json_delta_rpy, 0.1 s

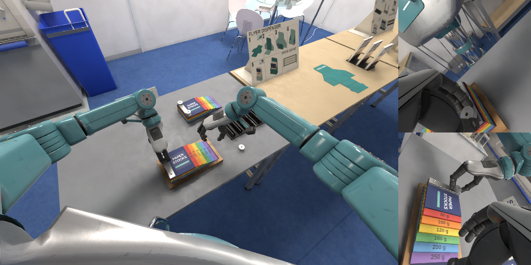R 479 45 117, 0 0 -100, -13 99 0, 39, tips 15 20 124, 21 74 126, 4 74 125. L 382 224 80, 1 -1 -100, 74 67 0, 17, tips 16 -31 124, 22 -63 125, 4 -64 125. Base. Camera 105 16 637, 60 13 -79, 21 -98 0

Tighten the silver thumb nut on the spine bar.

{"left": {"position": {"x": 0.4, "y": -0.1, "z": 0.2}, "rotation": {"roll": 0.1, "pitch": 0.2, "yaw": -6.4}, "grip": 0.04, "thumb": {"thumb_x": 0.5, "thumb_y": 6.1, "thumb_z": 1.5}, "index": {"index_x": 0.5, "index_y": -3.5, "index_z": 1.0}, "middle": {"middle_x": -0.4, "middle_y": -2.5, "middle_z": 0.6}}}
